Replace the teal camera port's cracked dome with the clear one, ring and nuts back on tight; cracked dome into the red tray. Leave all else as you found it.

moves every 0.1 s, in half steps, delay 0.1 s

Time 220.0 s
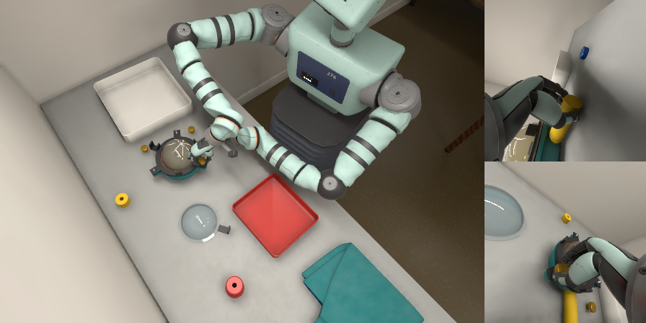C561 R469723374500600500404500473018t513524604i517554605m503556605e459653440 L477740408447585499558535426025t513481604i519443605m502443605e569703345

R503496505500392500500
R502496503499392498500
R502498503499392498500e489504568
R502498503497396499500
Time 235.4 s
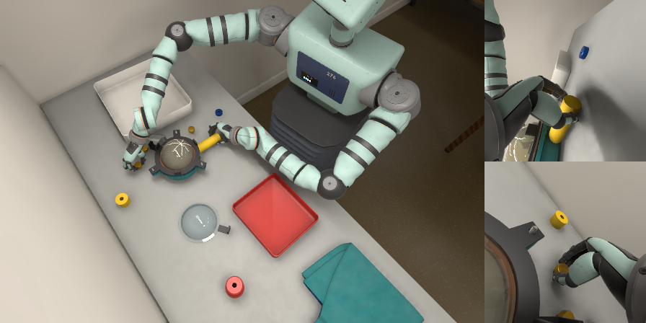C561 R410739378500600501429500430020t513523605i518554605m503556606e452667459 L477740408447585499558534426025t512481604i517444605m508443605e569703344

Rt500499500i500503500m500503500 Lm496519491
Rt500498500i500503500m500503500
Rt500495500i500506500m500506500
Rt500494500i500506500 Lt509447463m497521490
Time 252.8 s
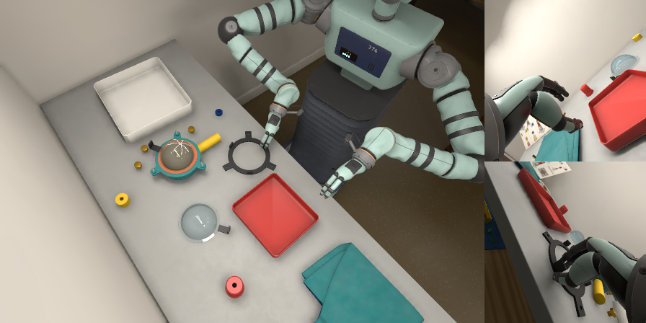C561 R525741403475593473462465414018t513524604i518555605m503554605e493675477 L566703339460583462561555557050t513492604i518430606m503429605e670689352

R501414502e496440508
R501398502e497424509
R501396502e501422512
R501406502e501434516
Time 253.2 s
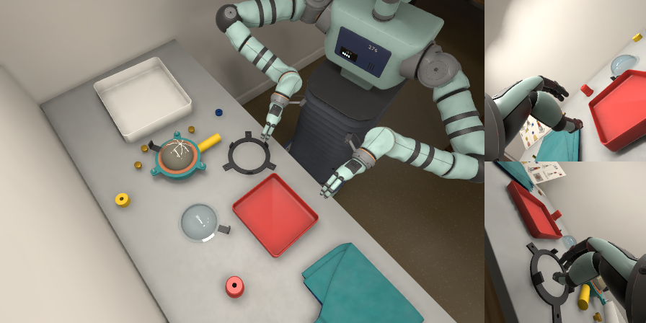C561 R525724403475593473462465414017t513524604i518554605m503554605e492663479 L566703339460583462561555557050t513492604i518430606m503429605e671688352

R501426502
R501452502
R501476502
hold
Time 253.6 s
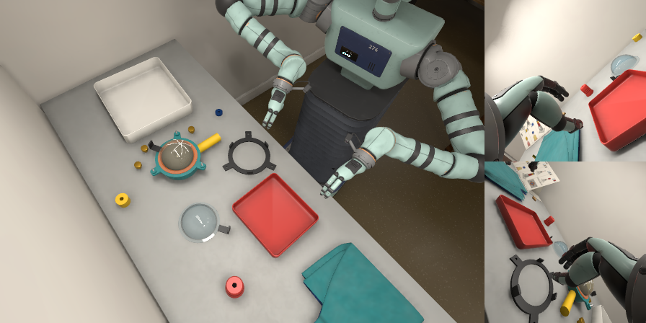C561 R525708403475593473462465414017t513524604i518554605m503554605e492652482 L566703339460583462561555557050t513492604i518430606m503429605e671688352

hold
hold
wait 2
B507502504
B519505510
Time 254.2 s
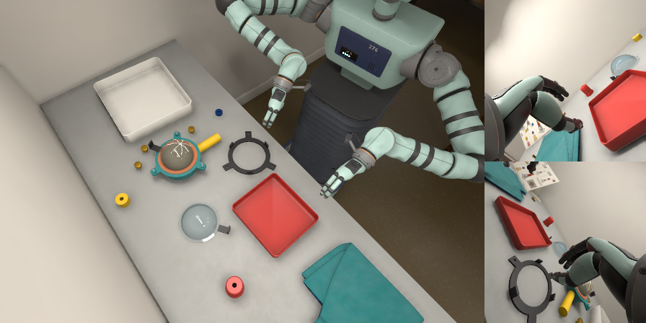C561 R525707403475593473462465414017t513524604i518554605m503554605e492651482 L566703339460583462561555557050t513492604i518430606m503429605e671688352

R498500494 B531508516
B541511521
B550513525
B555514528
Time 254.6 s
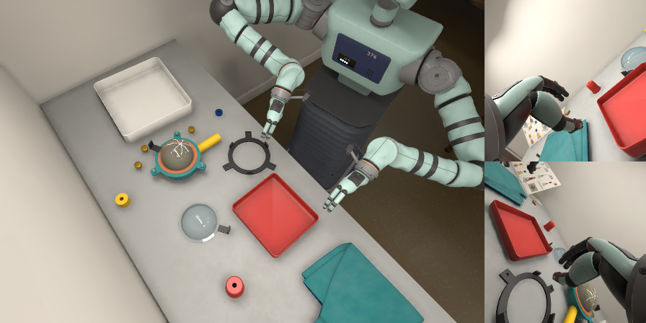C561 R524707391476593472465465413017t513524604i518554605m503554605e486651464 L566703329461583461559555559050t513492604i518430606m503429605e670689343

B556515529
B554515528
B549513525
B541511521
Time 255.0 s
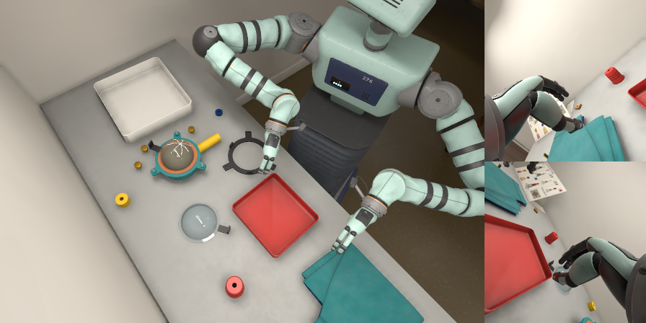C561 R520708356479593470473465410017t513524604i518554605m503554605e477651430 L569704298465584458553555565050t513492604i518430606m503429605e671688325

B530508516
B518504509
hold
hold
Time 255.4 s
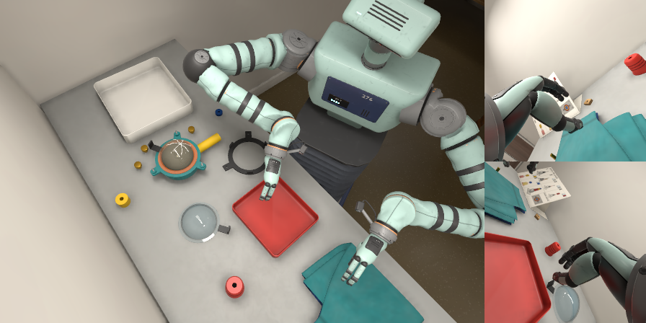C561 R520708338480593470478466409017t513524604i518554605m503554605e473651411 L571704283467584456550555567050t513492604i518430606m503429605e672688315

hold
hold
hold
hold
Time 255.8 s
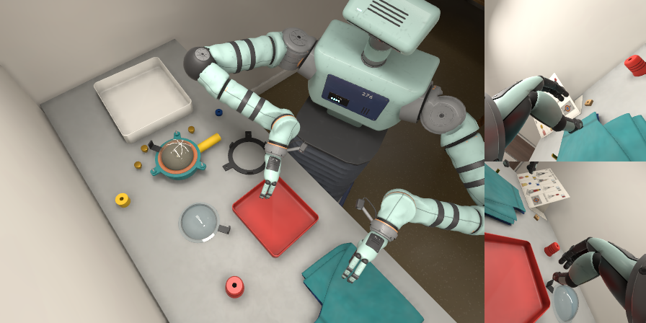C561 R520707339480593469478465409017t513524604i518554605m503554605e473651411 L571703284467583456550555567050t513492604i518430606m503429605e672688315

hold
hold
hold
hold
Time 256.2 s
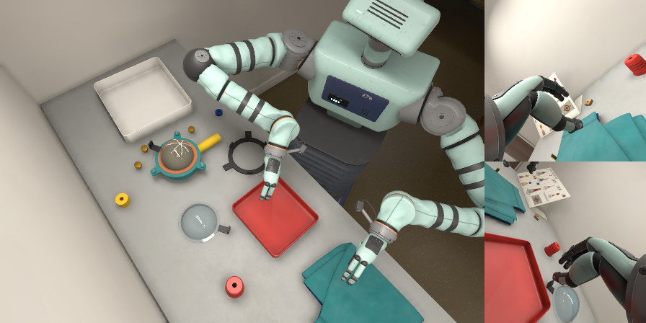C561 R520707338480593469478465409017t513524604i518554605m503554605e473651411 L571703284467583456550555567050t513492604i518430606m503429605e672688315

R498498501499516491500t500499500i500501500m500502500
R492496503498532482500
R456494511490540482500
R419490519482546488500
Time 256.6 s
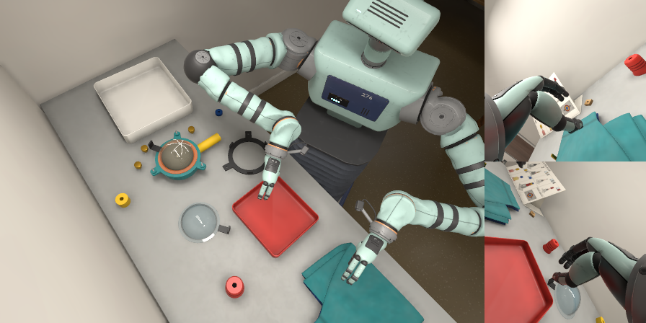C561 R519707339483594471465466413019t513524604i518555605m503555605e474651409 L571703284467583456550555567050t513492604i518430606m503429605e672688315

R396490528478542493500e475506563
R387490529476536497500e474504576
R386492532478532500500e478504578
R387494536481532501500e483502577
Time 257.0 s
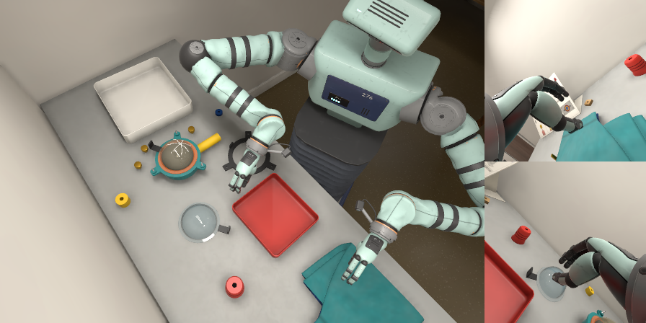C561 R498706343479590462438458434020t513523604i518555605m503556605e468653423 L571703284467583456550555567050t513492604i518430606m503429605e672688315

R390494541486532500500e489498573
R394496546490534500500e493494568
R395498552494534499500
R398502556498536497500
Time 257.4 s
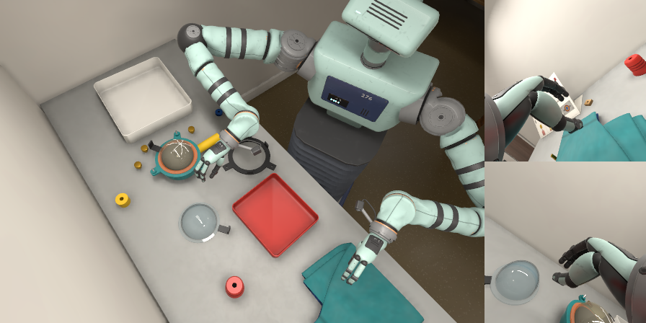C561 R473705352470586459424452456020t513523604i518555605m503556605e466652440 L571703284467583456550555567050t513492604i518430606m503429605e672688315

R399502557498536494500
R400504559500534490500
R403504564504534481500
R406506572506534467500
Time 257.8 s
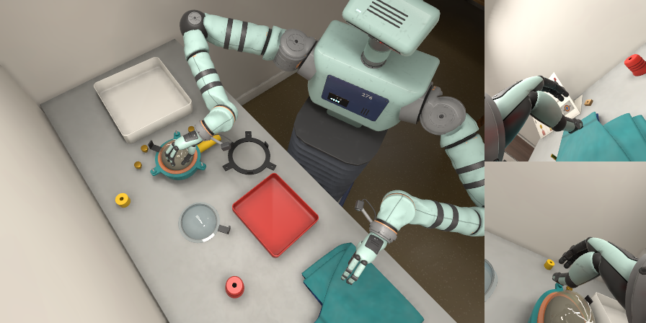C561 R453706363465587465414455475020t513523604i518555605m503556605e467651452 L571703284467583456550555567050t513492604i518430606m503429605e672688315

R409510579512532453500
R415512580516532445500
R423516575519536443500
R433522565520538445500e494498473
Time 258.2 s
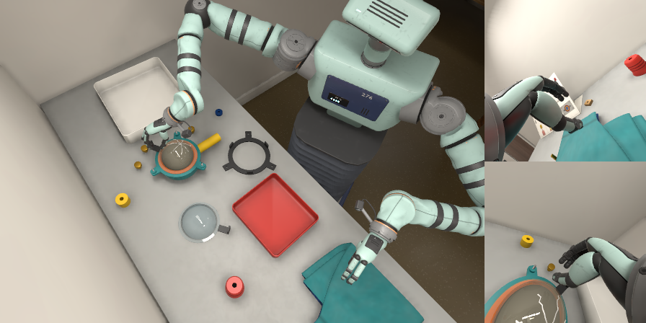C561 R431710382489597480401489499020t513523604i518555605m503556605e470647462 L571703284467583456550555567050t513492604i518430606m503429605e672688315

R458526541518538459500
R484524519513536477500
R497518507511526488500
R502510503507516495500
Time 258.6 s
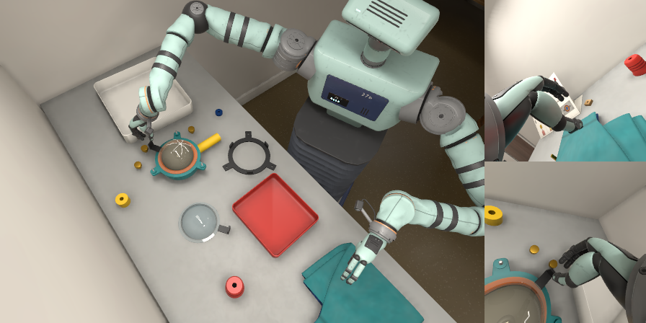C561 R421716392517598490406519528020t513523604i518555605m503556605e468648456 L571703284467583456550555567050t513492604i518430606m503429605e672688315

R504504502504510499500
R503502501
hold
hold
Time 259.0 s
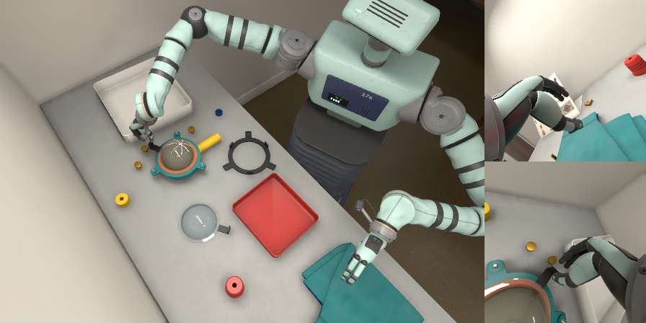C561 R421718393519598492409520536020t513523604i518555605m503556605e468649452 L571703284467583456550555567050t513492604i518430606m503429605e672688315

hold
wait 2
R503494501
hold
R503496501
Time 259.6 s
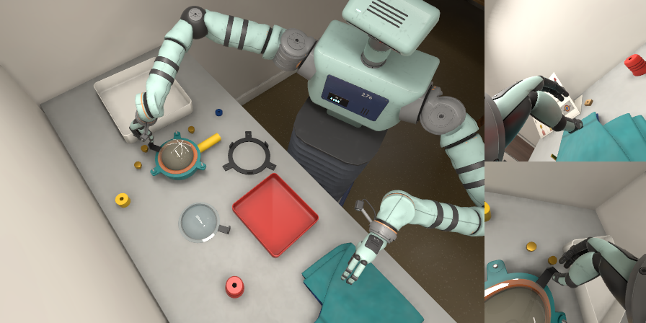C561 R421718392518598493409520536020t513523604i518555605m503556605e468649452 L571703284467583456550555567050t513492604i518430606m503429605e672688315

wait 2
R504518502500502500500
R504536502
R501534502
R501522502
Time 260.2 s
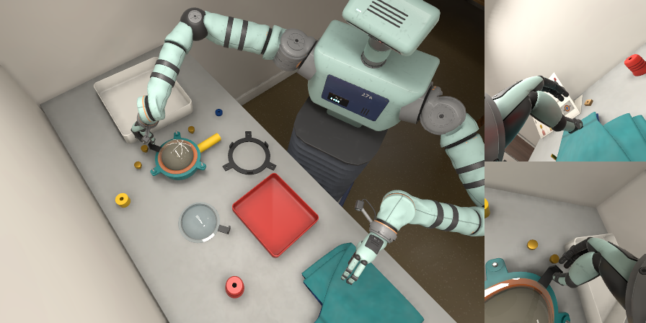C561 R422723392519598492409520537020t513523604i518555605m503556605e467650451 L571703284467583456550555567050t513492604i518430606m503429605e672688315

R504510502500500500500
R502504503
R501500502
hold
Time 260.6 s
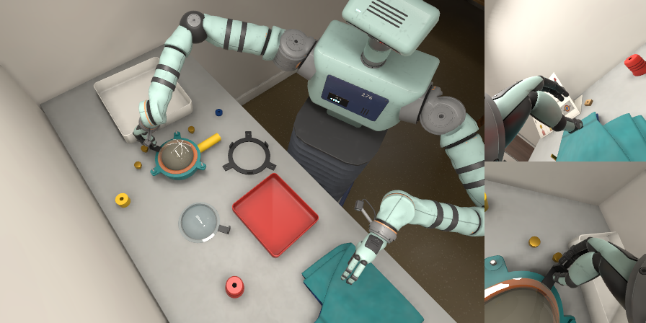C561 R422727393519598493409520537020t513523604i518555605m503556605e467652451 L571703284467583456550555567050t513492604i518430606m503429605e672688315

hold
Rt500505500i500495500m500496500
R503496501
Ri500495500m500496500
Rt500504500i500495500m500496500
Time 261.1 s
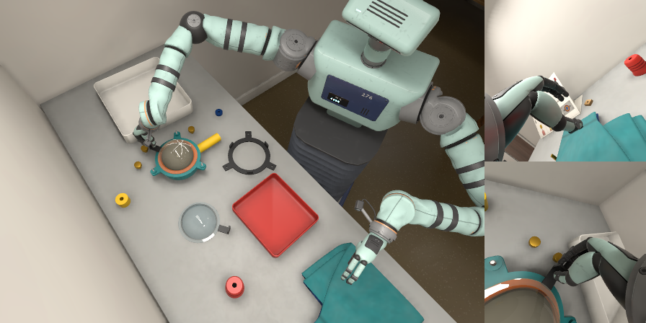C561 R422727393519598493409520537014t513526604i518552605m503553605e467652451 L571703284467583456550555567050t513492604i518430606m503429605e672688315

Rt500504500i500495500m500496500
Rt500504500i500495500m500496500
Rt500504500i500499500m500496500
Rt500504500m500496500
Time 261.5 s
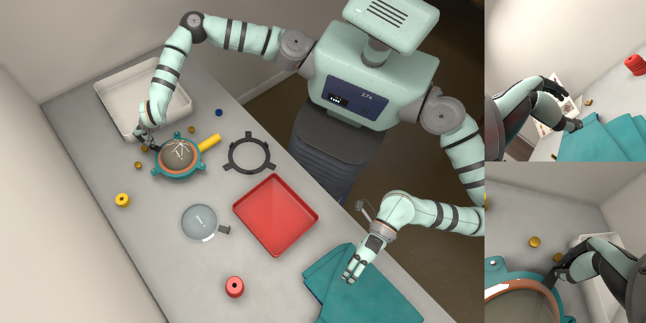C561 R422727393519598493409520537004t513531605i518547606m503548605e467652451 L571703284467583456550555567050t513492604i518430606m503429605e672688315

Rt500499500m500495500
Rt501509497i499491497m501498499
Rt503526487i498480491m501492495
Rt506539474i498472484m501487491
Rt507541471i497472482m501486491
Ri497472482
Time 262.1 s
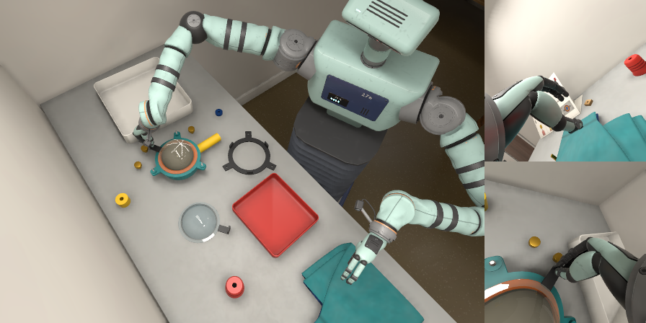C561 R422727393519598493409520537000t513533604i518545605m504546604e467652451 L571703284467583456550555567050t513492604i518430606m503429605e672688315

hold
hold
R503482501498500497500
R503464501498500494500
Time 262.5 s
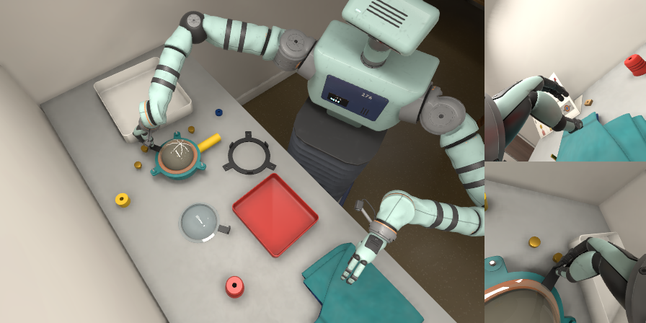C561 R422727393518598493409520537000t513533604i518545605m502545604e467652451 L571703284467583456550555567050t513492604i518430606m503429605e672688315

R503448501
R501442502
R501452502499500498500
R503468501
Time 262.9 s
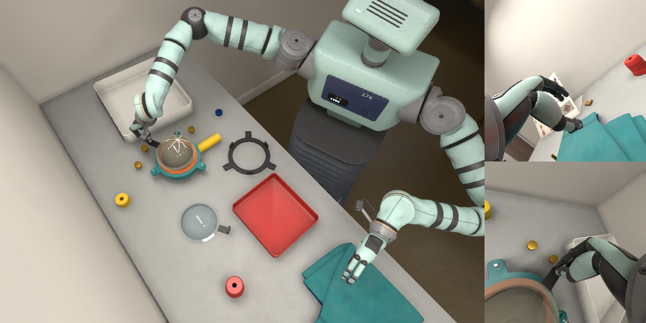C561 R422719392521597492410522536000t513533604i518545605m502545604e467649452 L571703284467583456550555567050t513492604i518430606m503429605e672688315

R503480501
R503486501
hold
hold
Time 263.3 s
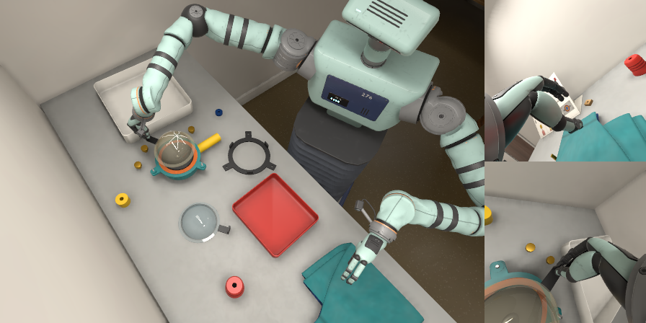C561 R422713392521597492410523536000t513533604i518545605m502545604e468648453 L571703284467583456550555567050t513492604i518430606m503429605e672688315

hold
R510496493500488500500
R524496481500472500500
R550496456500464500500
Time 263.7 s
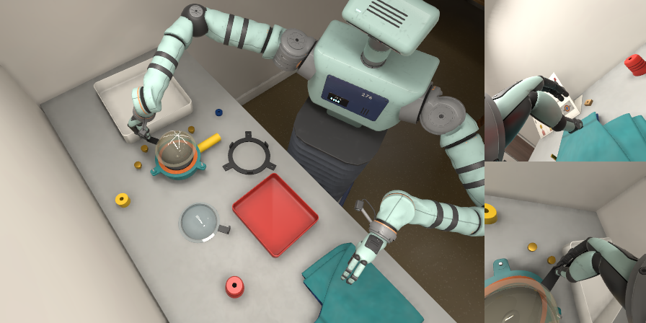C561 R422713392522597492408523533000t513533604i518545605m502545604e468648453 L571703284467583456550555567050t513492604i518430606m503429605e672688315

R573498433500460500500
R586498424500458500500e498494465
R588496423499458498500t506540471m502488493
R588496423499458498500
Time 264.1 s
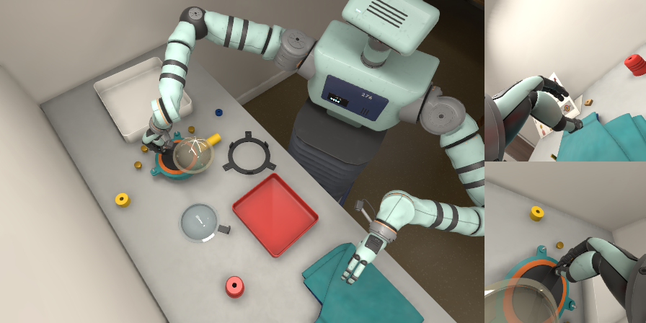C561 R438713377522598500402522501000t513533604i518545605m502545604e468647449 L571703284467583456550555567050t513492604i518430606m503429605e672688315

R588498427499458498500
R592498429499456498500
R593498431497456499500
R595498433497454499500
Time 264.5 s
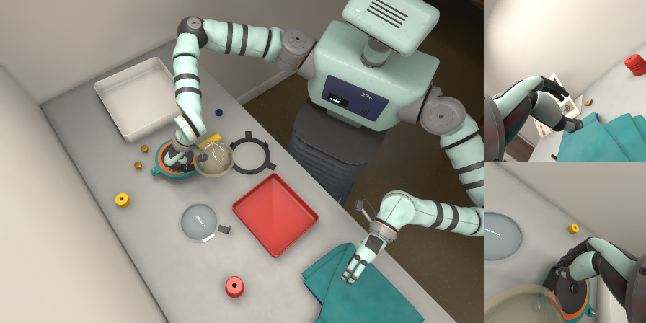C561 R458714360521598507408522469000t512533604i518544605m508546604e467648439 L571703284467583456550555567050t513492604i518430606m503429605e672688315

R596498434500452500500
R594498436500452500500
R595496437499452498500
R596498439499452498500
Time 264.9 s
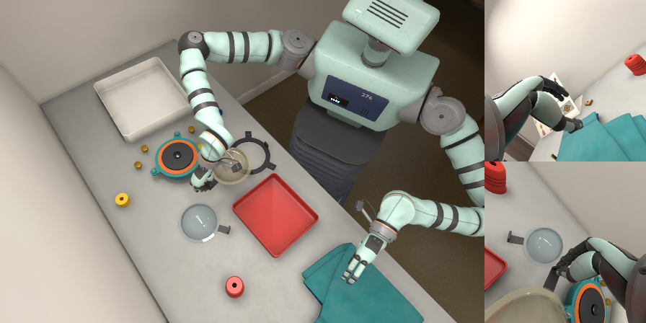C561 R476714347517598513422521441000t512533604i518543605m508546604e468650427 L571703284467583456550555567050t513492604i518430606m503429605e672688315

R599498439499452498500t509540470i497474483m497486492e522510429
R600498441499452498500e526510429
R600496444497452499500
R602498447497452499500
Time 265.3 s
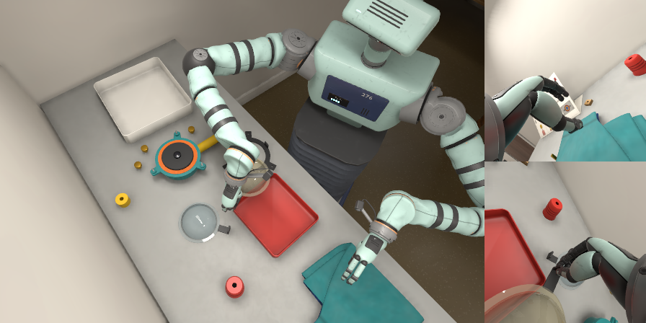C561 R500714332510598519452521415000t512534604i518544605m502546604e472652412 L571703284467583456550555567050t513492604i518430606m503429605e672688315

R601500450499454498500m502487493
R600508451499454498500
R593520455499458498500
R563534471499472498500t508540471m499486492
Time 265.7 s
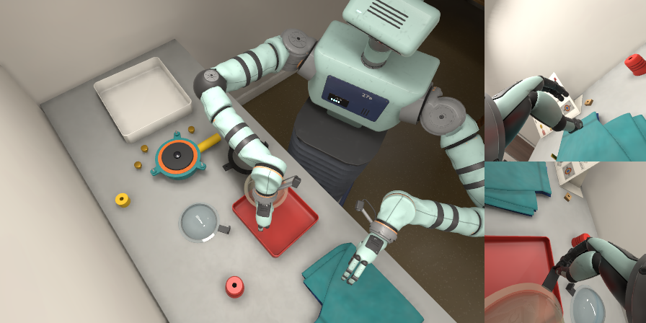C561 R522716320503598521485521403000t513534604i518544605m506546604e480656397 L571703284467583456550555567050t513492604i518430606m503429605e672688315

R526542489497488499500
R506536498497496499500
R499522503
R498512504m502488493
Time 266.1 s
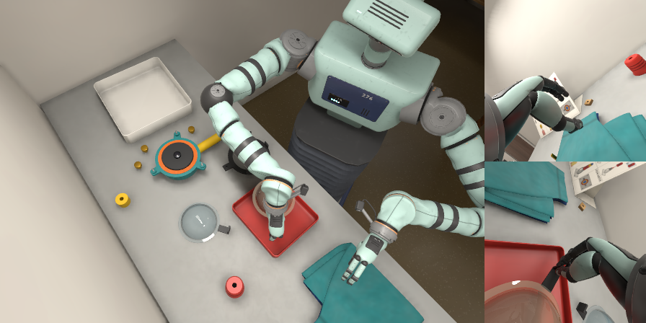C561 R528725316501598520495520402000t513533604i518544605m502545604e485663391 L571703284467583456550555567050t513492604i518430606m503429605e672688315

R499506503
hold
hold
hold
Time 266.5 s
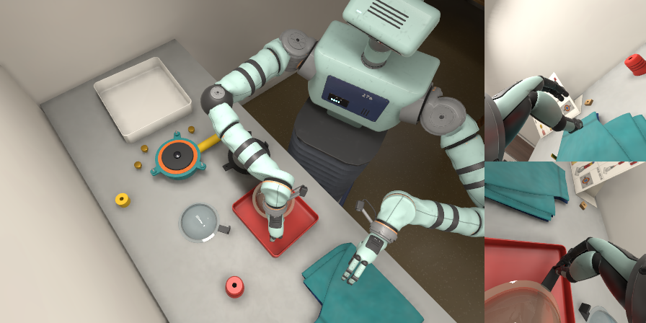C561 R528726317501598520495520402000t513534604i518544605m504545604e485665391 L571703284467583456550555567050t513492604i518430606m503429605e672688315

hold
hold
R498496504503500501500
R496496505
hold
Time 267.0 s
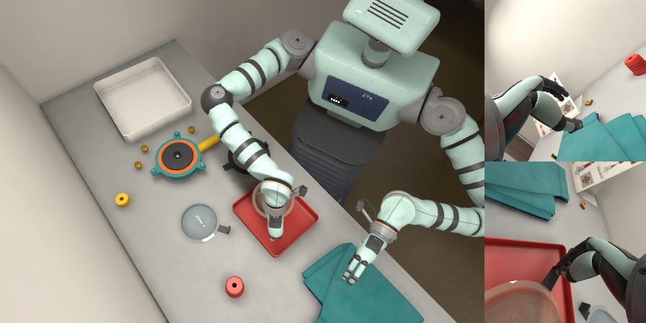C561 R527726317501598520495520402000t513534604i518544605m504545604e485665391 L571703284467583456550555567050t513492604i518430606m503429605e672688315

hold
hold
R499518503497506499500
R498540501494510499500
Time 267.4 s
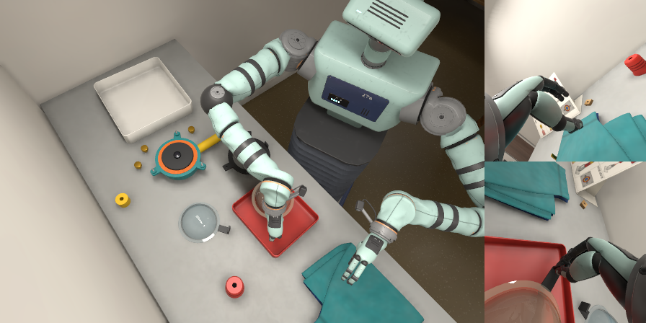C561 R527726317501598521495521402000t513534604i518544605m504545604e485665391 L571703284467583456550555567050t513492604i518430606m503429605e672688315

R498546501496506501500
R499540503
R499530503500502500500
R499516503
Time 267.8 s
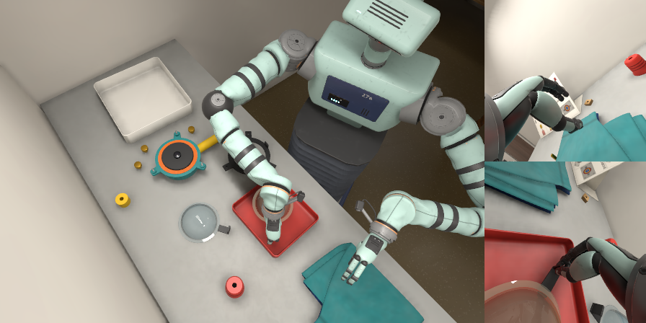C561 R527737317502598518490518402000t513533604i518544605m504545604e485671391 L571703283467583456550555567050t513492604i518430606m503429605e672688315

R499508503
R499504503
hold
R499500503500500500500
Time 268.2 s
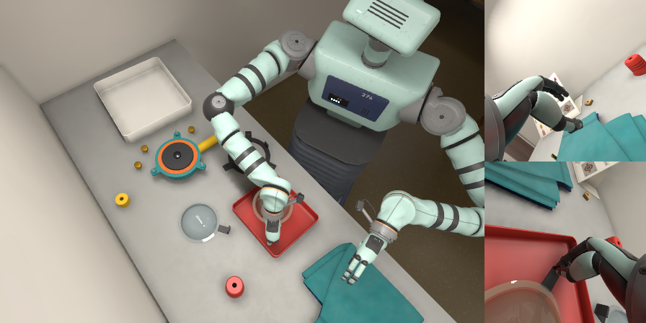C561 R527739317502598517489518402000t513533604i518544605m504545604e485673391 L571703284467583456550555567050t513492604i518430606m503429605e672688315

hold
hold
R499500503500500500500t503523489i498485493m500494497
Rt500501500i500499500m500499500
Rt500499500i500501500m500501500
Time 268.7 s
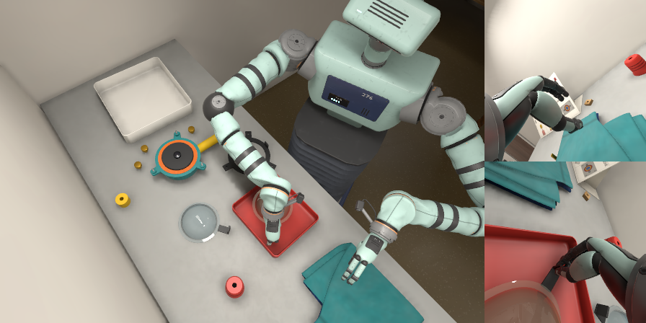C561 R527739317502599517489517402000t513533604i518544605m504545604e485673391 L571703284467583456550555567050t513492604i518430606m503429605e672688315

Rt500499500i499502500m500502500
Rt500499499i499502500m500503500
R501498504t500499499i500503500m500503500
Rt500495500i500506500m500506501
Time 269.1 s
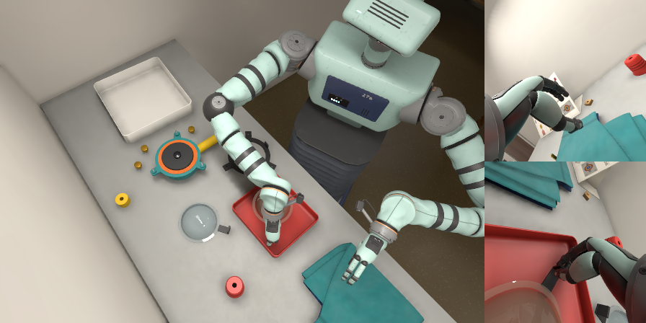C561 R527739317502598517489517402004t513530604i518547605m504547604e485673391 L571703283467583456550555567050t513492604i518430606m503429605e672688315

Ri500506499m500504500
Ri499504500m500503501
Rt500499500
hold
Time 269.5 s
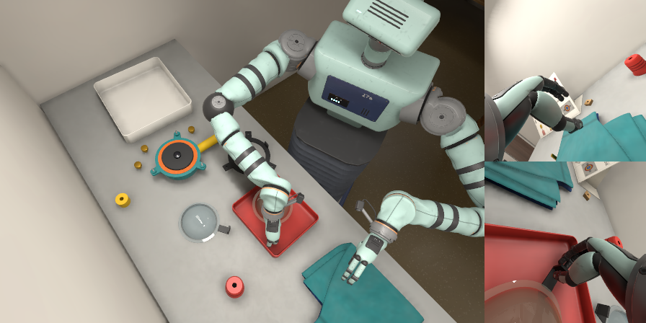C561 R527739317502598517489517402014t513526604i518552605m504552605e485673391 L571703284467583456550555567050t513492604i518430606m503429605e672688315

hold
R499474503497484499500t499497500i500503500m500503500
R495454503497466499500
R473454506497450499500
R448466509496438498500
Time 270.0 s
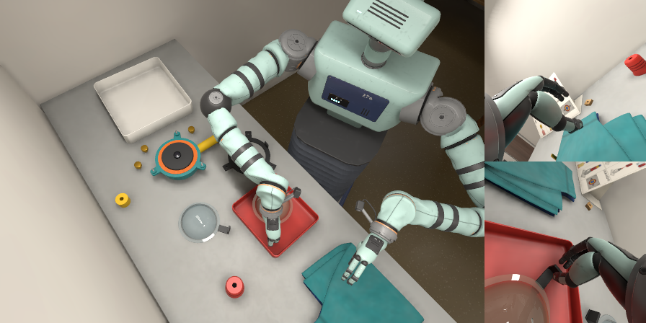C561 R526733317499599516507516402019t513524604i517555605m504555605e484671392 L571703284467583456550555567050t513492604i518430606m503429605e672688315

R430478511497432499500
R419488512498432501500
R416492512498432501500
R419494512499432503500
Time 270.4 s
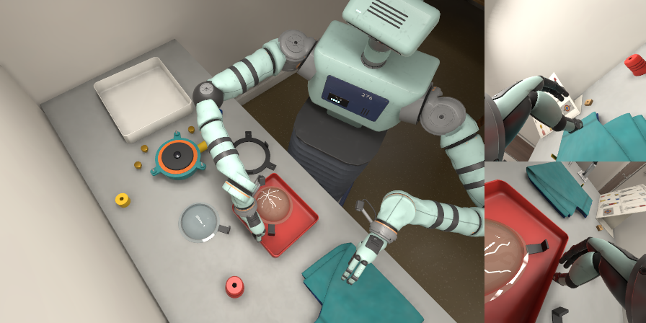C561 R509730319492599512554514417020t512523604i517556605m504555605e478672400 L571703284467583456550555567050t513492604i518430606m503429605e672688315

R426496512501430504500
R435498511503432505500
R457502508503446505500
R480506506503458505500
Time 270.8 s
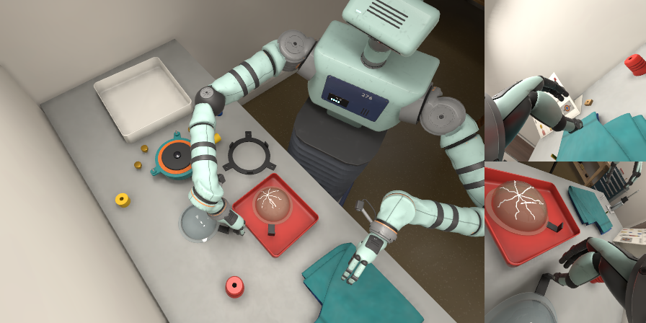C561 R494729321485599507587516453020t512523604i517556605m504556605e479676400 L571703284467583456550555567050t513492604i518430606m503429605e672688315

R495504503503472505500
R501502502502484503500
R501500502502492503500
R502500503501496502500
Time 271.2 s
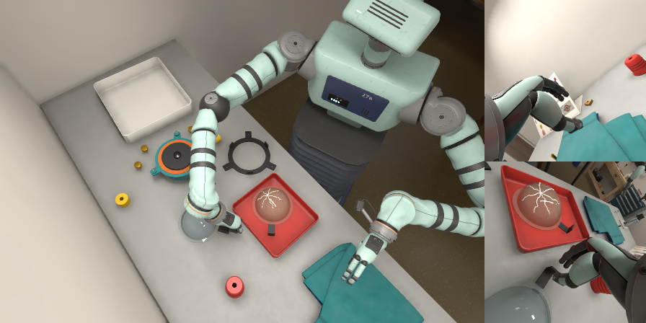C561 R492731321482598505594518470020t512523604i517556605m504556605e482677395 L571703284467583456550555567050t513492604i518430606m503429605e672688315

hold
R499498503
hold
hold
R501516504499500503500
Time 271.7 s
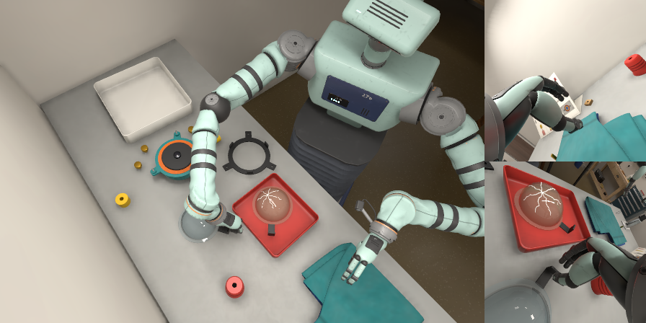C561 R492731321482598506594519472020t512523604i517556605m504556605e483677395 L571703284467583456550555567050t513492604i518430606m503429605e672688315

R501536504
R501534502
R501522502
R501512502
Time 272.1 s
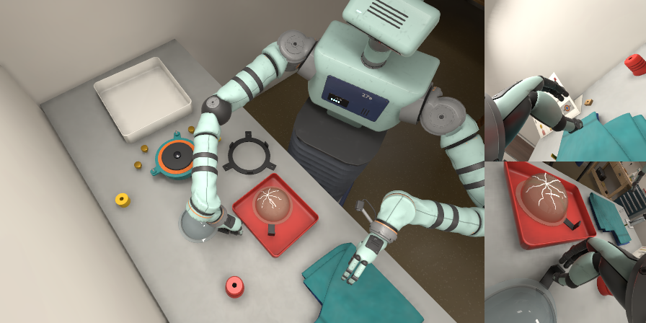C561 R492737321481598506594520472020t512523604i517556605m504556605e484681394 L571703284467583456550555567050t513492604i518430606m503429605e672688315

R501504502
R501500504
R501498504
hold
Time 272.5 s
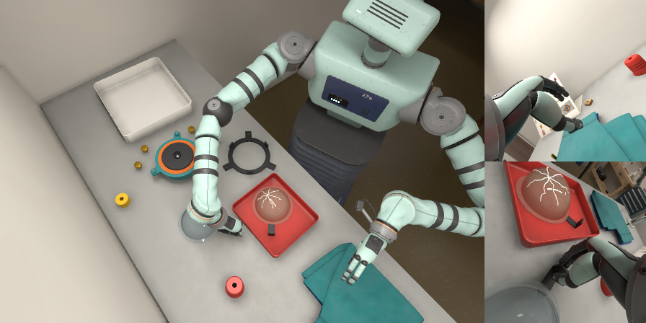C561 R492740321481598506594520472020t512523604i517556605m504556605e484682394 L571703284467583456550555567050t513492604i518430606m503429605e672688315

hold
Rt500505500i500495500m500495500
hold
Ri500494500m500495500
Rt500504500i500494500m500495500
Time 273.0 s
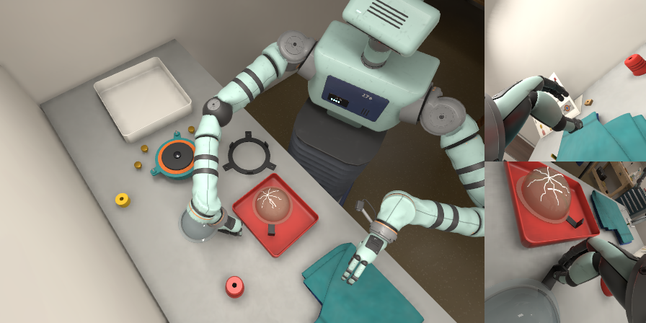C561 R492740321481598506594520472012t512527604i517552606m504552605e484682394 L571703284467583456550555567050t513492604i518430606m503429605e672688315

Rt500504500i500494500m500495500
Ri500494500m500495500
Rt500504500i500493499m500494499
Rt501500500i500498499m500498499
